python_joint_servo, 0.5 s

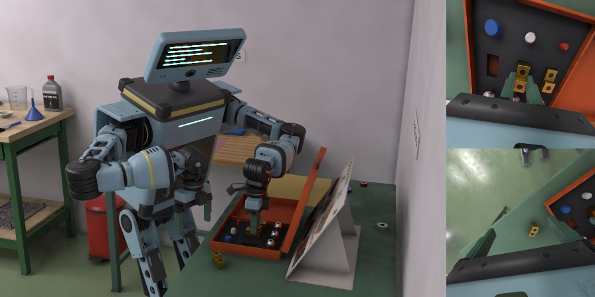R joints 97 60 -79 126 88 -95 66, 378 -258 1007, -1 0 -100, 0 100 0, 110. L joints 96 8 -91 88 80 -87 105, 440 -32 928, -1 0 -100, -42 91 0, 22. Torso joints 478. Base. Camera 1430 -1284 1739, -64 70 -32, 74 67 0
right.servo_j([1.690, 1.045, -1.383, 2.202, 1.531, -1.653, 1.147])
right.gripper.move(0.110)
left.servo_j([1.674, 0.132, -1.588, 1.535, 1.394, -1.523, 1.838])
left.gripper.move(0.022)
torso.move(0.478)
base.move(0.000, 0.000, 0.000)

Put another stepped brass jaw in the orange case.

left.servo_j([1.658, 0.128, -1.595, 1.525, 1.380, -1.511, 1.834])
left.gripper.move(0.013)
